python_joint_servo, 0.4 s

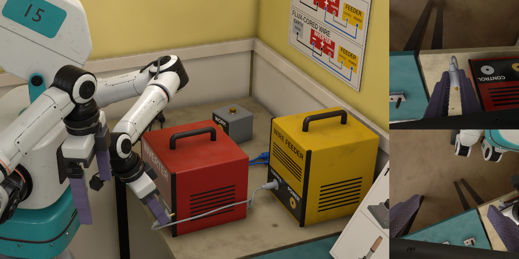R joints 158 59 -108 112 -40 108 -122, 285 -248 329, 4 10 -99, -2 99 10, 128. L joints 112 -2 -95 107 -84 99 -35, 360 -6 113, 33 27 -90, -62 78 1, 16. Torso joints 322. Base. Camera 678 -1289 1066, -16 87 -47, 98 18 0
right.servo_j([2.756, 1.021, -1.884, 1.950, -0.706, 1.885, -2.130])
right.gripper.move(0.128)
left.servo_j([1.962, -0.026, -1.664, 1.875, -1.470, 1.728, -0.615])
left.gripper.move(0.016)
torso.move(0.322)
base.move(0.000, 0.000, 0.000)

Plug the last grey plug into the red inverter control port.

right.servo_j([2.756, 1.023, -1.884, 1.951, -0.706, 1.886, -2.130])
left.servo_j([1.896, 0.125, -1.654, 2.094, -1.442, 1.669, -0.585])
left.gripper.move(0.000)
